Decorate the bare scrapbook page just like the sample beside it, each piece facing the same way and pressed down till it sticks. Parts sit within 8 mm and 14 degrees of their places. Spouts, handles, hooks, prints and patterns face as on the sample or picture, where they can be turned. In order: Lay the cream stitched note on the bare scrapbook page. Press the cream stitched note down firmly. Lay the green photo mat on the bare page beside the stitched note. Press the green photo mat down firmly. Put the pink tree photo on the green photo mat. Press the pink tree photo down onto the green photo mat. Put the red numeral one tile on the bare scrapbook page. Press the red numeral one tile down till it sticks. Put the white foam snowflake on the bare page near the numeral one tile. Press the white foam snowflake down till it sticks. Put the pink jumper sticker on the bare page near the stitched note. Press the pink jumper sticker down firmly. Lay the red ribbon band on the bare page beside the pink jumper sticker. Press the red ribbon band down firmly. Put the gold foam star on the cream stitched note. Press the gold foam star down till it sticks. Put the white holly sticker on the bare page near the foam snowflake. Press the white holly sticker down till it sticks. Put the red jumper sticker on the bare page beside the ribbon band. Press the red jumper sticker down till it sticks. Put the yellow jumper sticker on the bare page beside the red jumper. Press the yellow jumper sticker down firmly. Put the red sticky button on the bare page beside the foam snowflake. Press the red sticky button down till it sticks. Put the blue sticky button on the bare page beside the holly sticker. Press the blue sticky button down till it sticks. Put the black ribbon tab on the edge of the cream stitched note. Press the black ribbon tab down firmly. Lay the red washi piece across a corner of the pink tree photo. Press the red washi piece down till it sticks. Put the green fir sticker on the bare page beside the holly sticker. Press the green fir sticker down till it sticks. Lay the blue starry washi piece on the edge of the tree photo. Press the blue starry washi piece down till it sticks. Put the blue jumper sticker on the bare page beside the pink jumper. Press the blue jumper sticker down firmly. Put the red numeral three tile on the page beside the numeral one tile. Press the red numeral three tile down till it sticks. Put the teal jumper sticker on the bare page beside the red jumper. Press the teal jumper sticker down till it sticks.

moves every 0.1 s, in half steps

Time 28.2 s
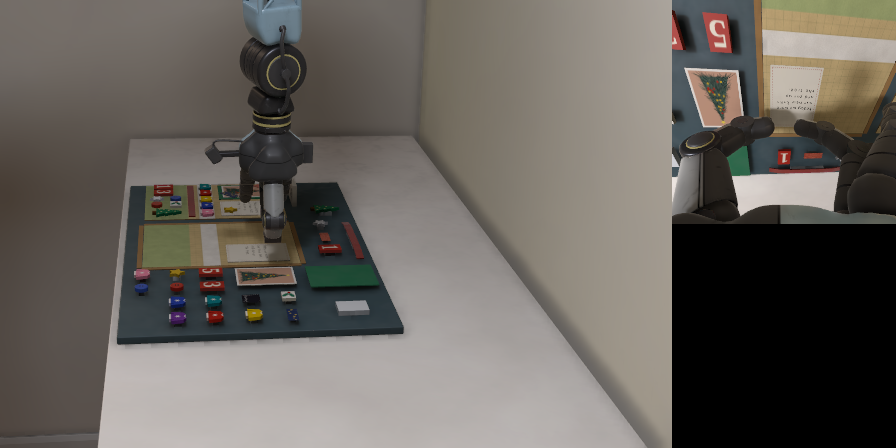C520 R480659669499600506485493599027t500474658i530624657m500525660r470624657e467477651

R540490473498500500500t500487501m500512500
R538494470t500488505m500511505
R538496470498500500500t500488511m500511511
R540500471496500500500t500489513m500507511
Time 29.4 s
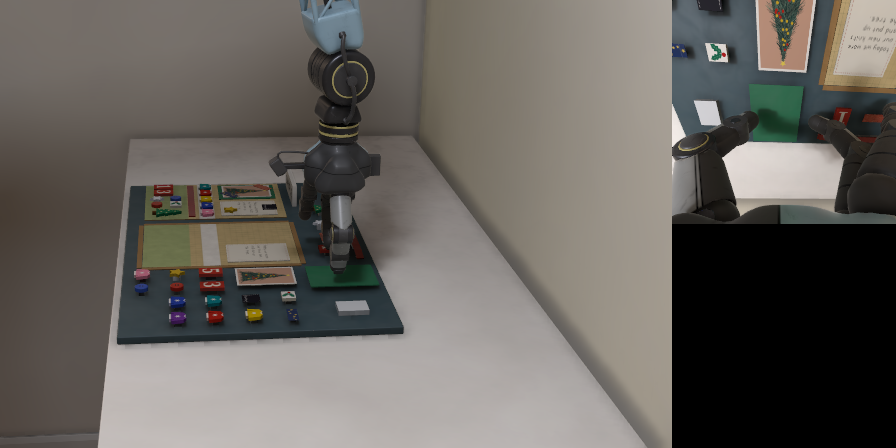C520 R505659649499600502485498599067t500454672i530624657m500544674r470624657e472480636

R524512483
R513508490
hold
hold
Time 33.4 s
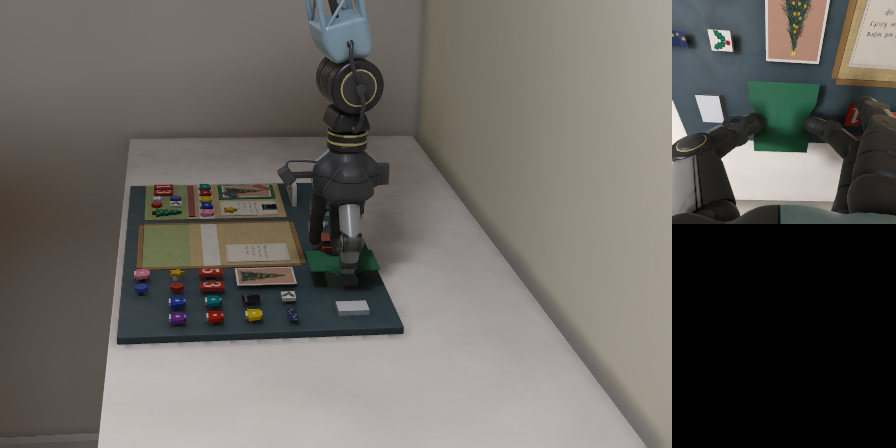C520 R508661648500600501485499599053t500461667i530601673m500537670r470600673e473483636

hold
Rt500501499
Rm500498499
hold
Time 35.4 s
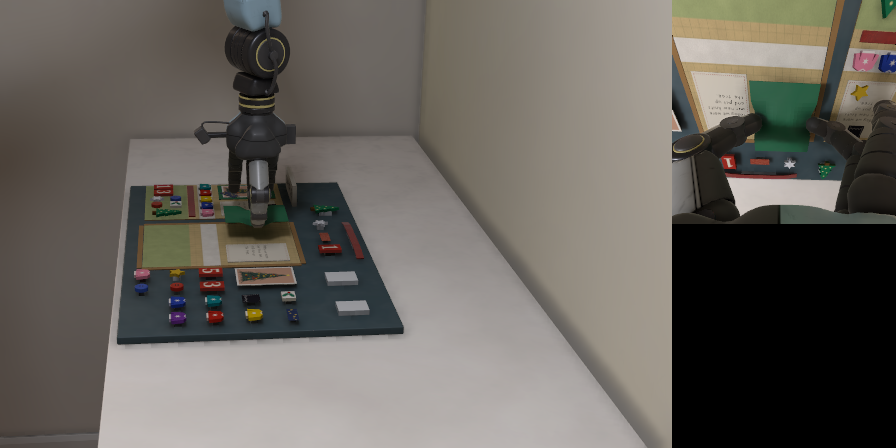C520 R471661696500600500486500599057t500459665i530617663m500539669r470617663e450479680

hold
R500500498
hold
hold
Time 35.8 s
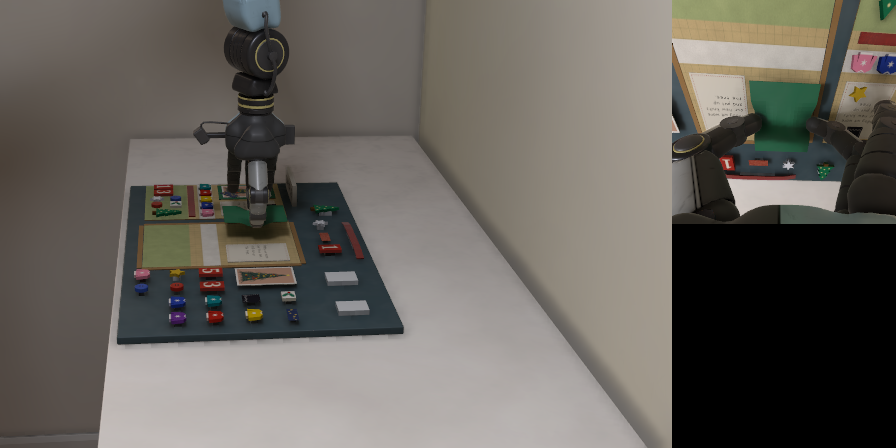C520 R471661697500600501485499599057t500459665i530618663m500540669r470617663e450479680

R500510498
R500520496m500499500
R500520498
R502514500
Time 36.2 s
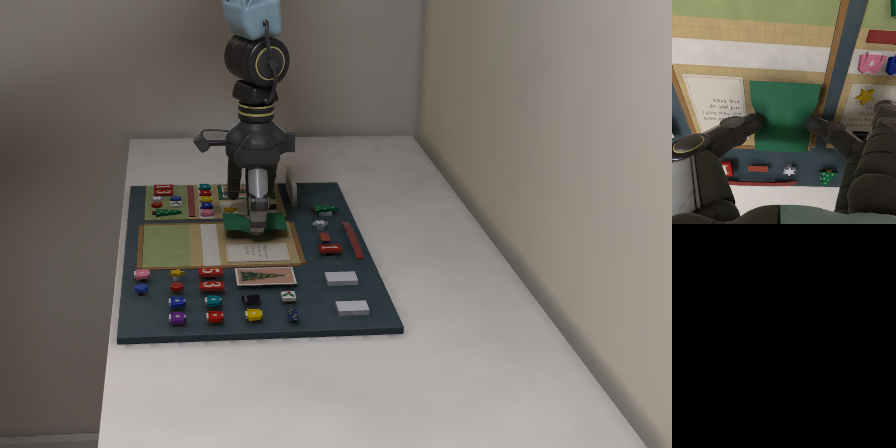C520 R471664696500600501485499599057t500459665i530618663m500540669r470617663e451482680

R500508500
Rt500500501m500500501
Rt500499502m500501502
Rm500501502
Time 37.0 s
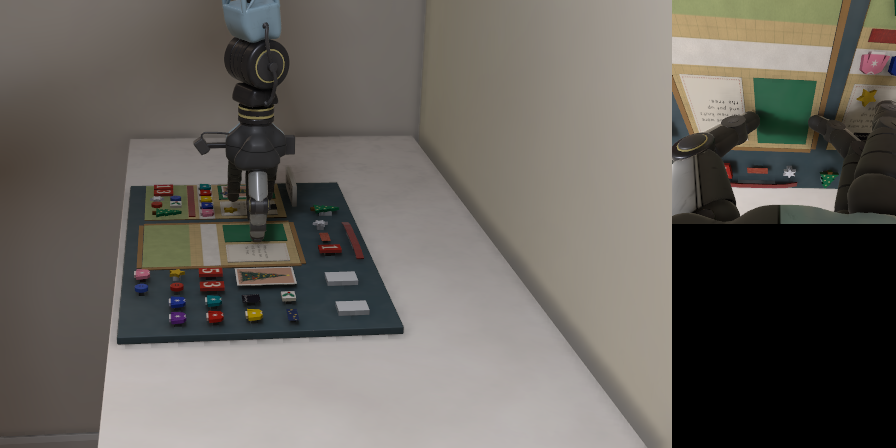C520 R471665696500600501485499599065t500455671i530620661m500544674r470620661e451483680

Rt500498501i500505496r500505496
Rt500499501i500503497r500504497
Ri500503497
Rr500501499
Ri500504496
Rr500502498
hold
R500496500i500503497
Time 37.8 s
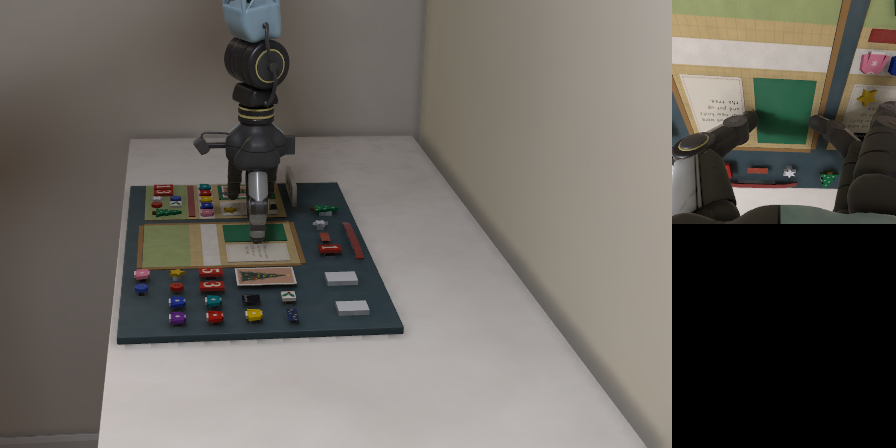C520 R471665696500600501485499599067t500453672i530621660m500544674r470623659e451483680

R500492500r500503497
hold
Ri500503497
hold
hold
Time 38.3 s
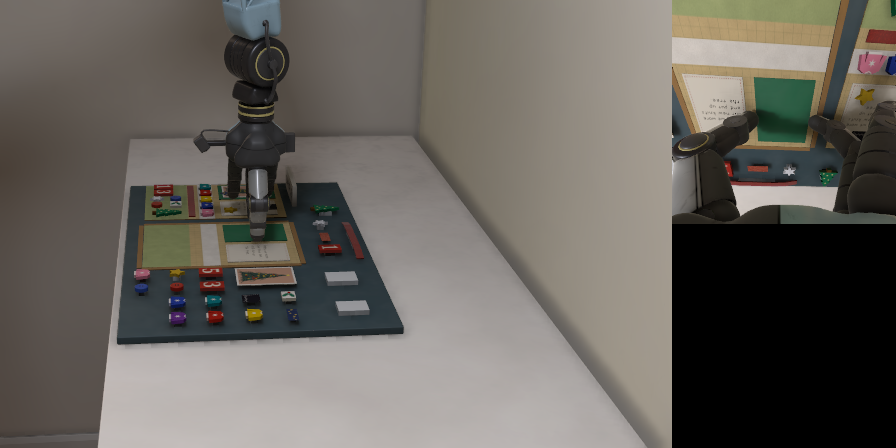C520 R471664696500600501485499599067t500453672i530620661m500544674r470622659e451483680

R500498498t500504495i500505496m500497495r500503498
R500496498t500507489m500493489
R500496500502500500500t500510486m500491487
Rt500510490m500491491
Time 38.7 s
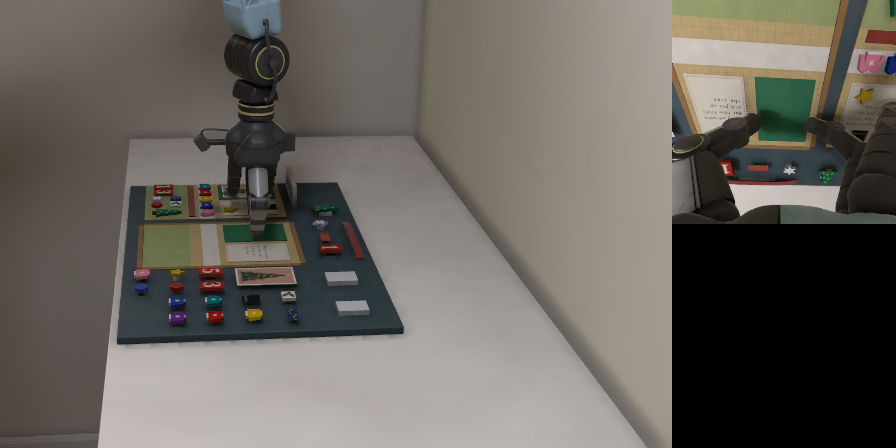C520 R471664696500600501485499599052t500461664i530624658m500536664r470624657e451482679

R500502500502500500500m500490495
R498506500504500500500t500504498m500490499
R498510498504500500500t500503500m500490500
R500510496504500500500t500503501m500490500
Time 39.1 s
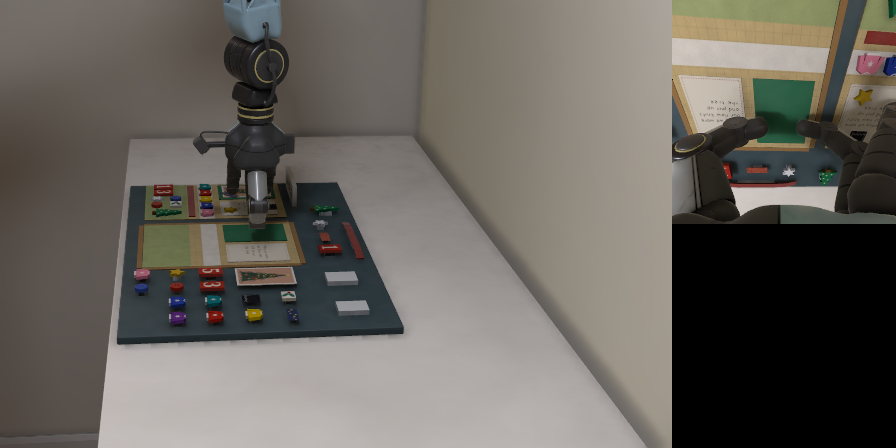C520 R471665696499600503485497599033t500469656i530625657m500525660r470625657e453483677

R500510500504500500500t500505502m500495500
R500508500506500501500t500508501m500495500
R500508500t500510500m500497500
R500508498504500500500t500499499i500499501m500498499r500499501
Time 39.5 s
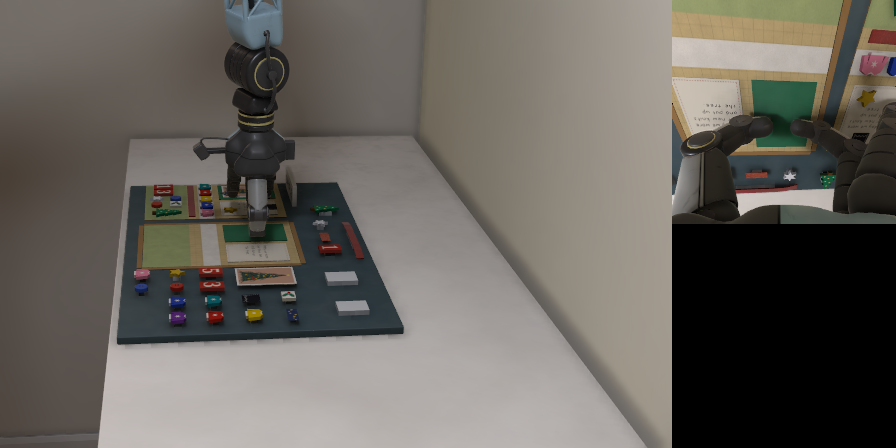C520 R471667696499600506485493599019t500476658i530625657m500518660r470625657e456485674

Rt500498499m500498499r500498502
Rt500501500i500500499m500499500r500501500
Rt500505500i500501499
Rt500506500i500501499m500497500
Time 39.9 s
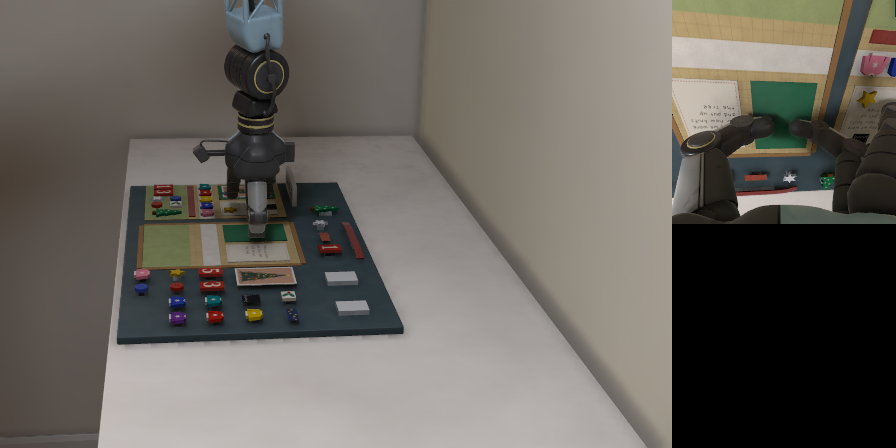C520 R470668696499600508485492599017t500476658i530624657m500516660r470625657e457486672

Rt500506500m500495500
Rt500505500m500495500
Rt500504500m500495500
Rt500504500m500495500r500501499
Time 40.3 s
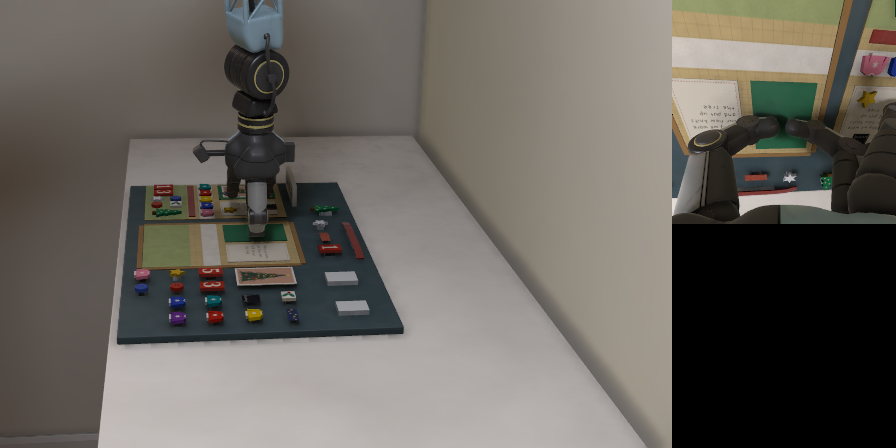C520 R470668696499600508485492599005t500482658i530625657m500511660r470624658e457486672

Rt500504500m500495500
Rt500505500m500497500
Rt500505500
R500502500t500505500
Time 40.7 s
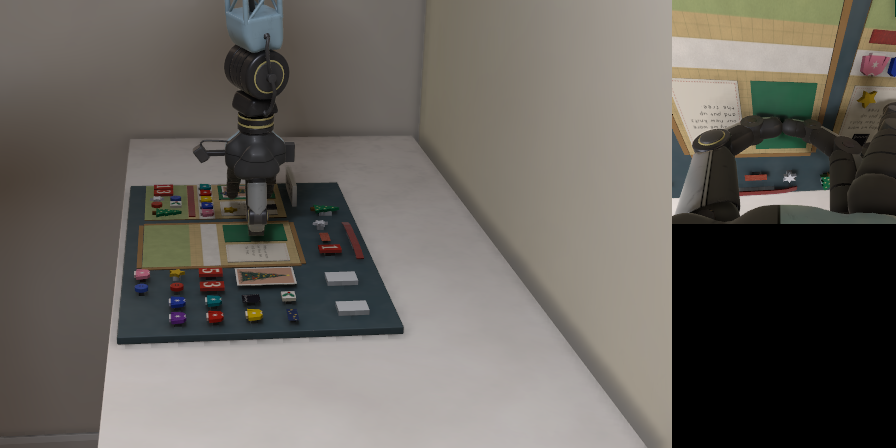C520 R470668696499600508485492599000t500487659i530625657m500507660r470623658e457486672

R500508498t500501499m500498499r500501499
R500514498i500498502r500500499
R500516498i500497503r500499500
R500518500
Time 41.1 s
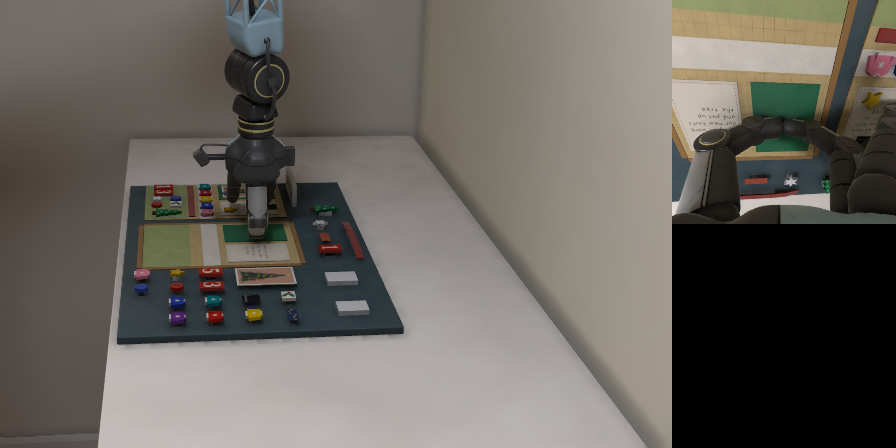C520 R471670696499600507485492599000t500488657i530623658m500508660r470620661e457488672

R500524500i500499501
R500526500r500504496
hold
hold
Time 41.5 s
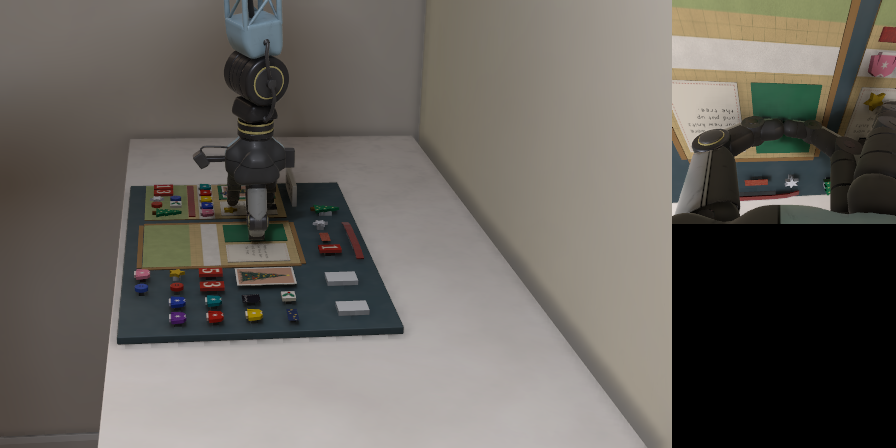C520 R471670696499600507485493599000t500488654i530622659m500508658r470617664e457488673

R498506502r500505496
R500490500t500499503m500500502
R501470494t500495502i500502498m500506501r500505496
R502454482t500490502m500512500r500505495
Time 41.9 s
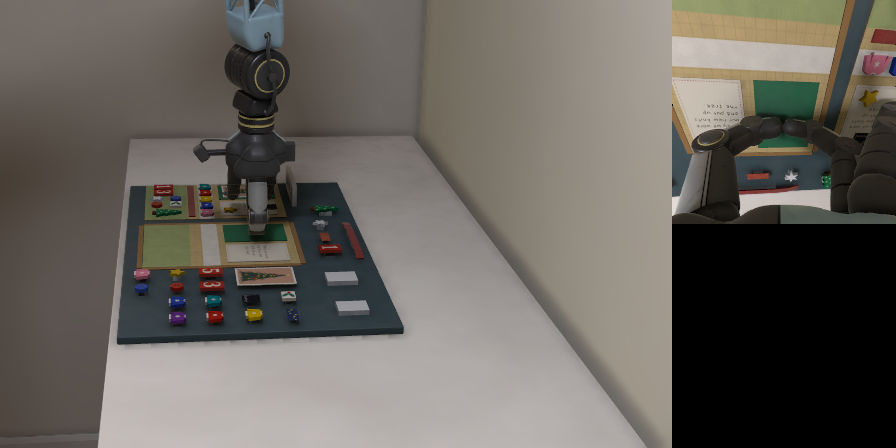C520 R471667696499600507485493599000t500486657i530622659m500509660r470621660e457485672

R505456460500500500500t500487500i500502498m500515500
R507472442498500500500t500486501i500503497m500515501r500504497
R510486433t500487500m500513500
R511492431496500500500t500487502i500504496m500512500
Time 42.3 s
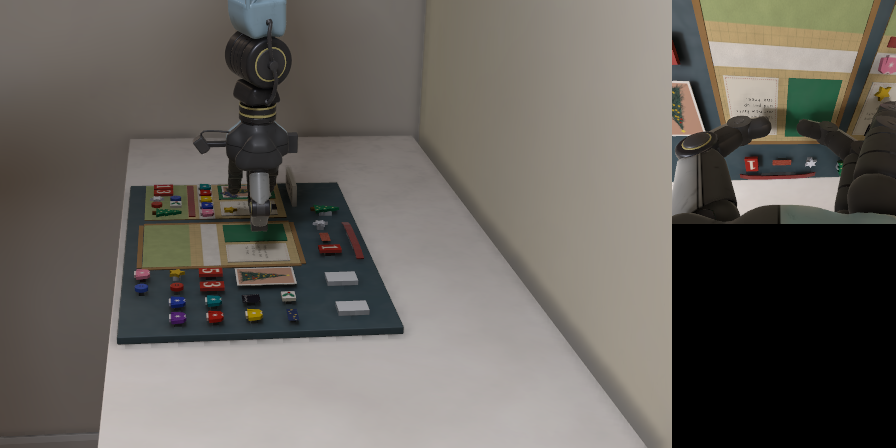C520 R473660682500600506486494599034t500470658i530622660m500528660r470624658e460478664

R511496431t500488505m500512505
R510498433496500500500t500490507m500510507
R513500431m500506506
R511500431498500502500
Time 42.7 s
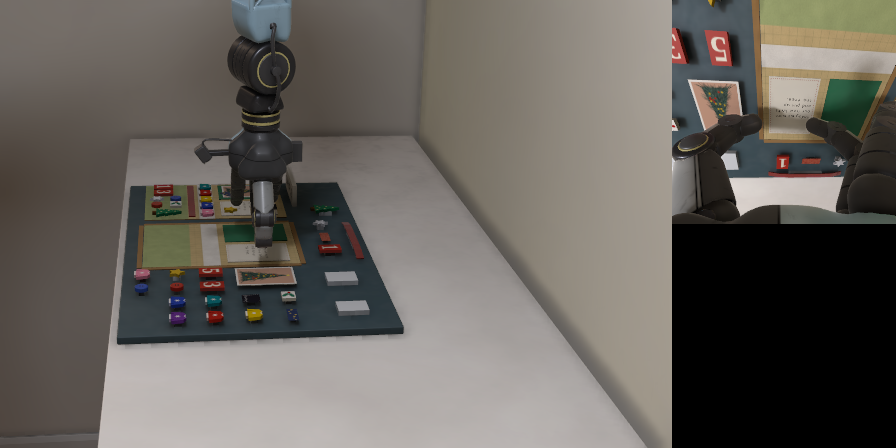C520 R475660667500600504485496599057t500459664i530622659m500540667r470625656e464476656

R511500431496500500500
R510500433
R508504434498500500500
R510506433
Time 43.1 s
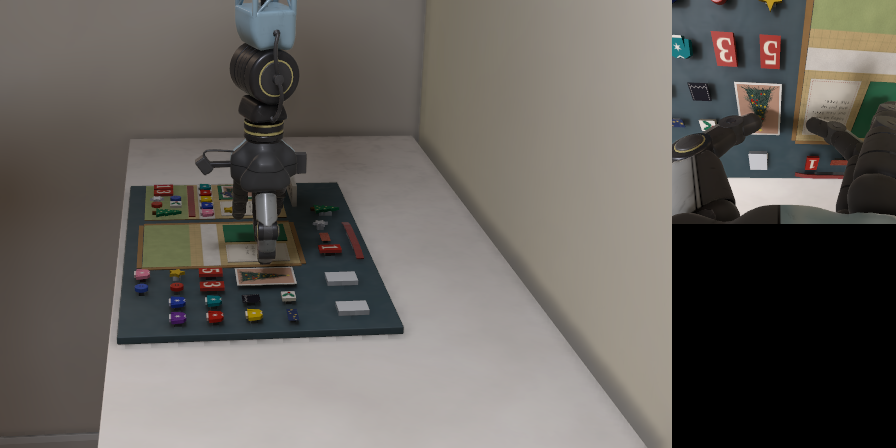C520 R477660653500600503485497599058t500458665i530622659m500540667r470625656e468476647

R509510445498500500500
R507512463496500500500
R502508482
hold
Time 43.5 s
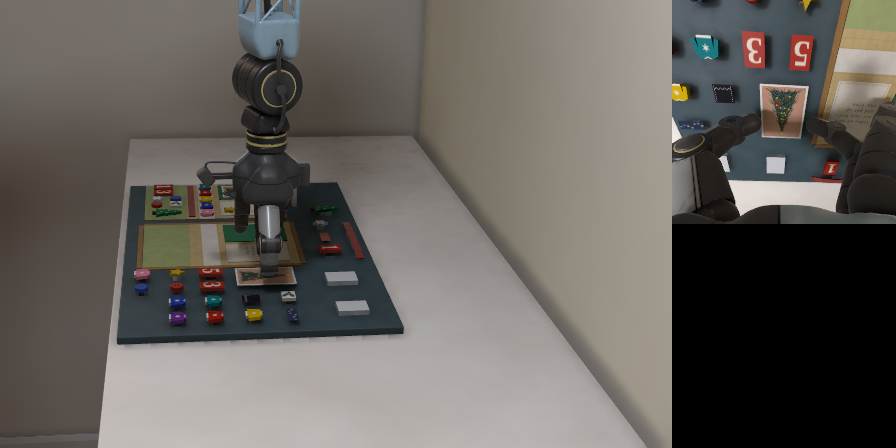C520 R478662646500600501485499599058t500459665i530622659m500540667r470625656e470478642

R500500498
hold
R500502502
R500510502
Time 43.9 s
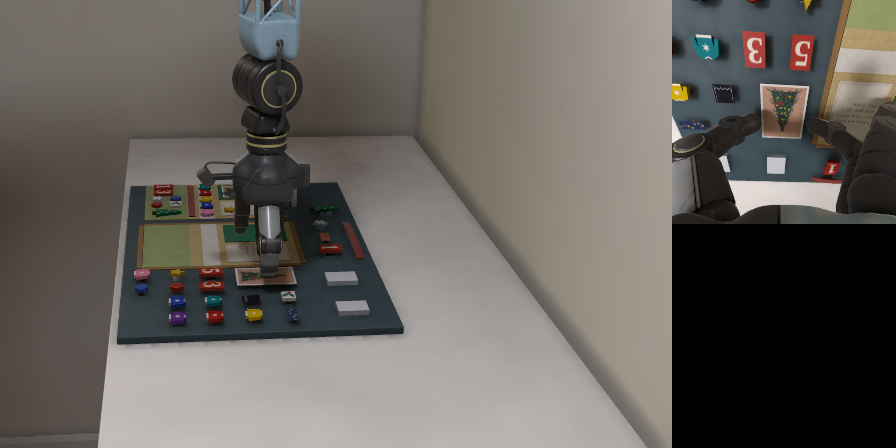C520 R478662646500600501485499599058t500459665i530622659m500540667r470625656e470478642

R500520500
R500524498
R500520498
R500510500
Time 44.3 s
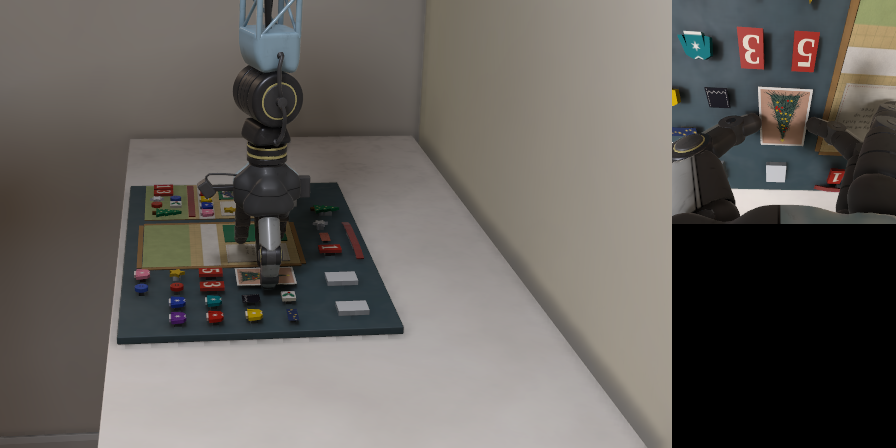C520 R478667645500600501485499599058t500459665i530622659m500540667r470625656e471482642

R500504500
hold
Rt500501499i500503497m500496495
Rt500503498i500502498m500497499r500498502
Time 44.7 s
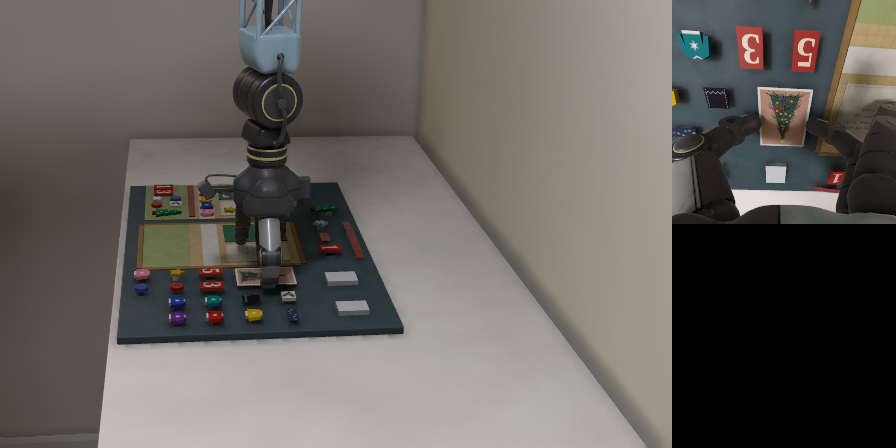C520 R478667646500600501485499599057t500458665i530622660m500539666r470625656e471483642

Rt500504498i500499501m500496500r500494506
Rt500504498i500497502m500497501r500493506
Rt500503498i500497503r500493506
R500500500i500497503r500494505
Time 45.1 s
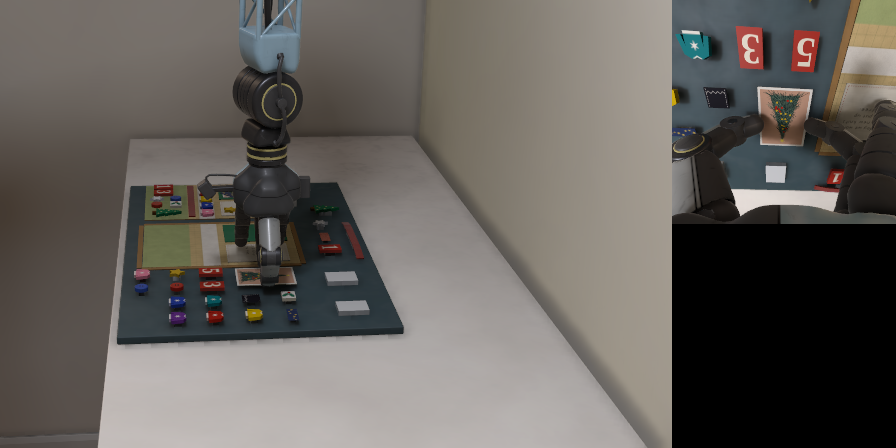C520 R478667646500600501485499599050t500462662i530618663m500536666r470618663e471483642

R500498500i500494504r500494504
R500496500i500497502r500497502
Rm500499499
R498498500r500496502
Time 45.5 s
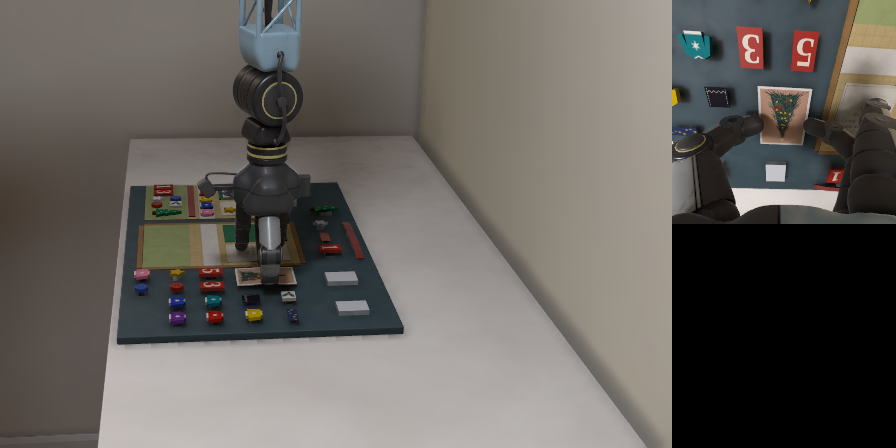C520 R478667646500600501485499599050t500462662i530610669m500535665r470613666e471482642

R498498500
Rt500501499m500498499r500495503
hold
hold
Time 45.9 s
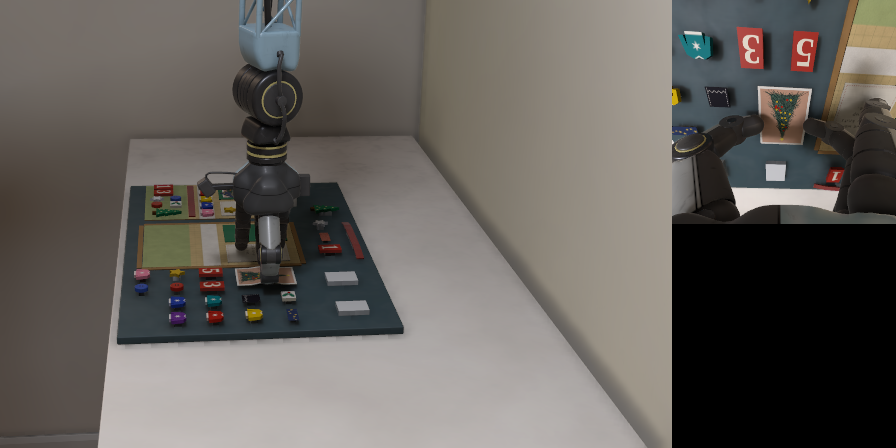C520 R478666646500600501485499599050t500462662i530610669m500535665r470608669e471482642

R500496498t500502499i500504497m500497499r500498501
R500494498i500503498r500496502
R500494500t500502499i500502498r500495503
R500494500i500501499m500496498r500495503
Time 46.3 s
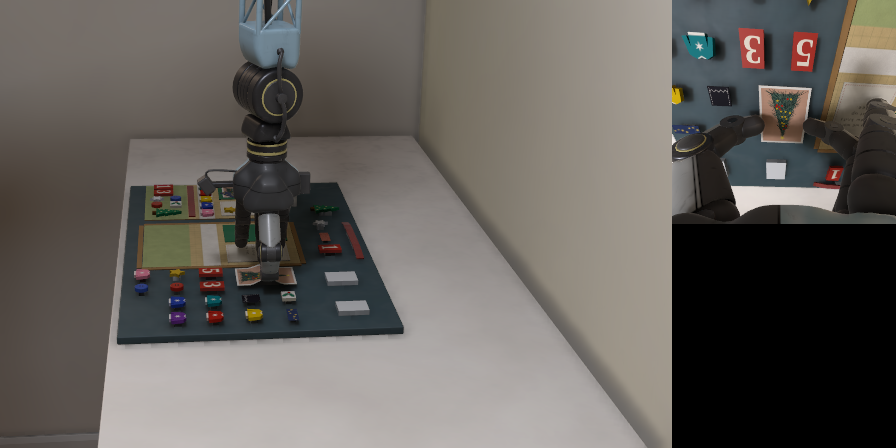C520 R478665646500600501485499599048t500463661i530611668m500535665r470605671e471481642

R500494500
R500494500i500495503
R500494498t500502499r500498501
R500494500i500495503m500499499
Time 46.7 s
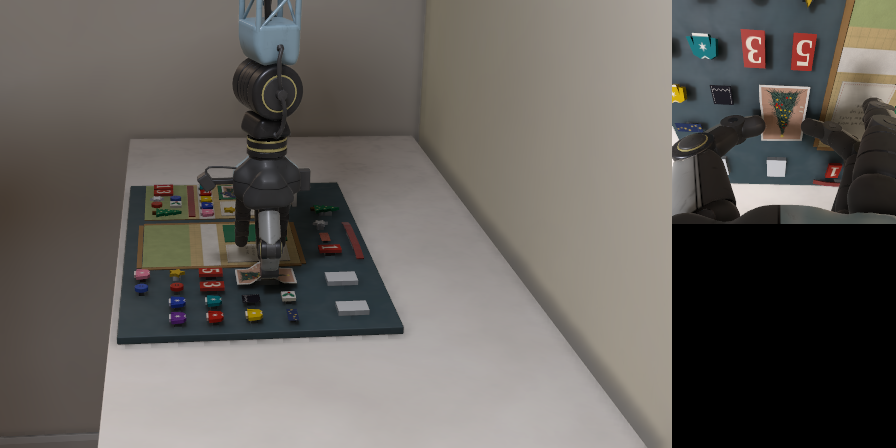C520 R478664645500600501485499599044t500465660i530607670m500532663r470601673e470480642

R500494500i500496502m500499499
R500494500i500496502m500499499
Rt500501499i500496502m500499499
Ri500496502
